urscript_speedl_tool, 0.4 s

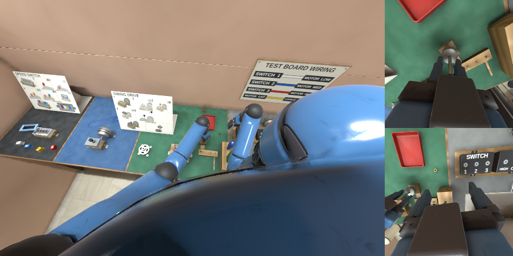R 280 692 395, 0 98 21, 100 0 -2, 94. L 72 806 370, 8 100 6, 62 0 -79, 30. Base. Camera 1740, 0 87 49, 100 0 0

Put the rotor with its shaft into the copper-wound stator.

speedl(in_tool([0.000, 0.000, 0.000, 0.00, 0.00, 0.00]), a=5) # right
rq_move(0) # right
speedl(in_tool([0.025, 0.000, 0.012, 0.01, 0.01, 0.01]), a=5) # left
rq_move(173) # left
set_base([0.000, 0.000, 0.000])
